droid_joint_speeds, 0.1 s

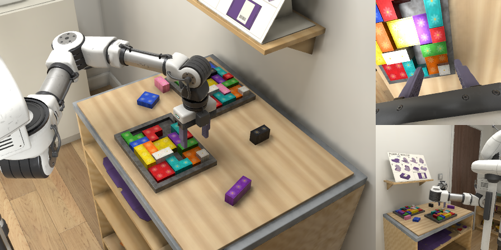R joints -57 96 83 117 -98 -93 27, 673 -11 92, 1 0 -100, 100 4 1, 62. Torso joints 630. Base. Camera 148 -792 953, 41 64 -65, 84 -54 0

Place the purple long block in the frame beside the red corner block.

[0.61, 0.07, 0.07, -0.20, -0.01, 0.06, -0.80, 0.12, 0.005, 0.000, 0.000, 0.00]
